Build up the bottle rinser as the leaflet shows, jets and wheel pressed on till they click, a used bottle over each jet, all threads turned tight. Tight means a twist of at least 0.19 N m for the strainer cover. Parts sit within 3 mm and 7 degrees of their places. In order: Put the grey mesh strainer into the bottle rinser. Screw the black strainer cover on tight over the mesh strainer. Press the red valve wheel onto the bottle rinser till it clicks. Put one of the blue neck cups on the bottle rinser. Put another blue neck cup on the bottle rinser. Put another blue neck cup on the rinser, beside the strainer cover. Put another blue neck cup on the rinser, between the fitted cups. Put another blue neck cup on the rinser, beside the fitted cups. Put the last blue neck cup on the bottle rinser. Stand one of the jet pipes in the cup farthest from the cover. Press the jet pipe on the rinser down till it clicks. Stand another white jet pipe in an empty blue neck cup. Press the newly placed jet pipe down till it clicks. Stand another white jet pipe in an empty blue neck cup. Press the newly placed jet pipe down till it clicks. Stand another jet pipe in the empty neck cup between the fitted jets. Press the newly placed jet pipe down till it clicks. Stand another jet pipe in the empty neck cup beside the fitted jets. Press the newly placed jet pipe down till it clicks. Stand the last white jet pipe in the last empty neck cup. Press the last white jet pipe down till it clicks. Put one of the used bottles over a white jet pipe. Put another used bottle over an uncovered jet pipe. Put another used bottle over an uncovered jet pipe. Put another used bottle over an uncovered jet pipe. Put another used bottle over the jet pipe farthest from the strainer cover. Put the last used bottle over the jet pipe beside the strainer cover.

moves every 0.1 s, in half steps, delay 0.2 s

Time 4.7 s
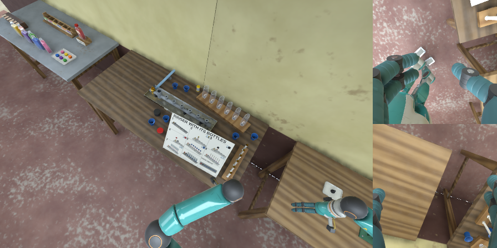C561 R648726262500600500402500521126t500425646i512574647m488574647e696680207 L542719276500600500581500558042t500530646i512471646m488471646e480684242

B502515489
B502517488
B503518487
B503520486
B503521485
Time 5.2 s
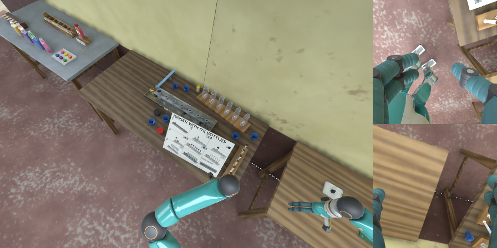C561 R644726262500600500403500525126t500425646i512574647m488574647e690680205 L539719280500600500584500555042t500530646i512471646m488471646e475684249

B503523483
B503524482
B503525482
B503526481
B504527480
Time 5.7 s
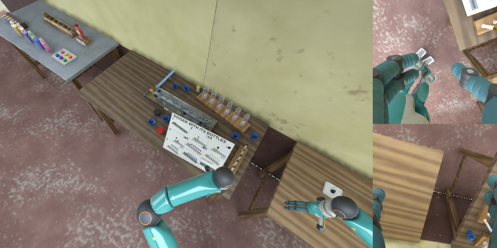C561 R639726263500600500405500532126t500425646i512574647m488574647e681680202 L535719287500600500587500549042t500530646i512471646m488471646e470684260

B504529479
B504530478
B505531477
B505532477
B505533476
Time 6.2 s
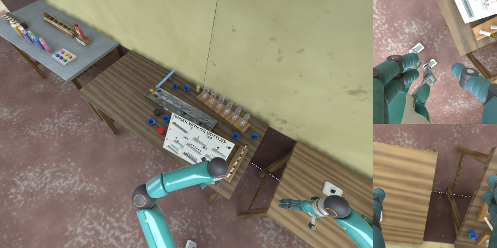C561 R632726263500600500408500539126t500425646i512574647m488574647e670680200 L531719296500600500591500542042t500530646i512471646m488471646e463684275

B505534475
B505535475
B505536474
B505537473
B505537473
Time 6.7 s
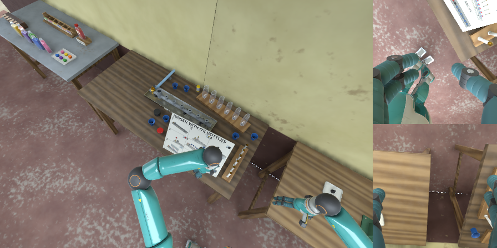C561 R625726265500600500412500547126t500425646i512574647m488574647e656680199 L527719307500600500594500534042t500530646i512471646m488471646e458683292

B505538473
B506539472
B506539471
B506539471
B506540471
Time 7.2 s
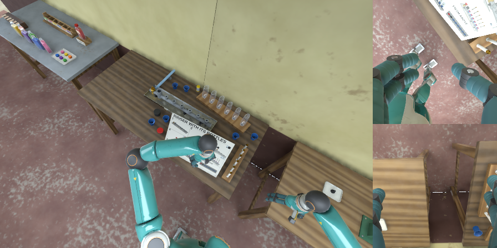C561 R616726268500600500417500556126t500425646i512574647m488574647e641680198 L523719320500600500597500524042t500530646i512471646m488471646e453683312

B506541470
B506541470
B506541470
B506541470
B506541470
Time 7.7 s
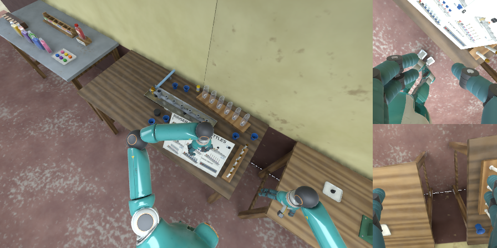C561 R608726272500600500424500565126t500425646i512574647m488574647e624680200 L521719334500600500599500513042t500530646i512471646m488471646e451683334

B506542470
B506542470
B506542469
B506541469
B506541470
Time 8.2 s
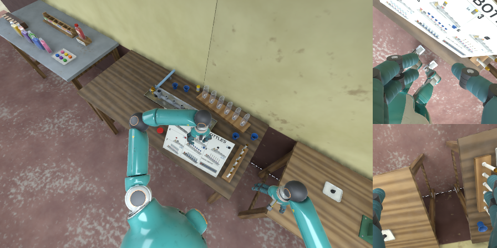C561 R600726277500600500432500573126t500425646i512574647m488574647e608680203 L521719348500600500600500501042t500530646i512471646m488471646e450683356

B506541470
B506541470
B506540471
B506540471
B506540471
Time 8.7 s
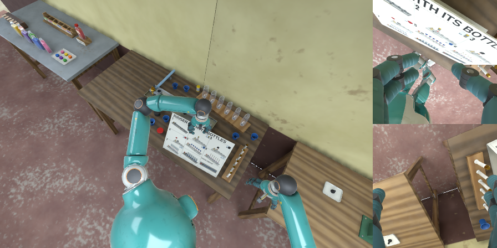C561 R592726282500600500441500581126t500425646i512574647m488574647e592680208 L522719362500600500600500490042t500530646i512471646m488471646e453683378

B506539471
B505538472
B505537473
B505537473
B505537474
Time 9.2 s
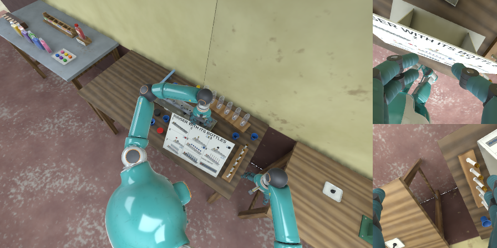C561 R586726288500600500450500586126t500425646i512574647m488574647e578680215 L525719375500600500598500480042t500530646i512471646m488471646e457684398

B505536474
B505534475
B505533475
B505533476
B505532477
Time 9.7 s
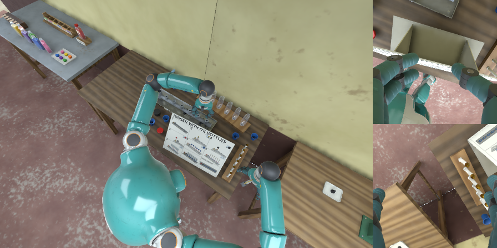C561 R581726294500600500458500591126t500425646i512574647m488574647e566680222 L528719387500600500595500470042t500530646i512471646m488471646e463683416

B504530478
B504529479
B504528479
B504527480
B503526481
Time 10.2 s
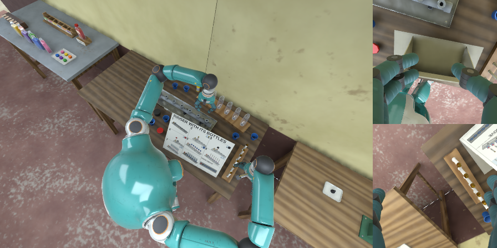C561 R577726300500600500466500594126t500425646i512574647m488574647e556680229 L532719396500600500593500462042t500530646i512471646m488471646e470683431

B503525482
B503524483
B503522484
B503520485
B503519486
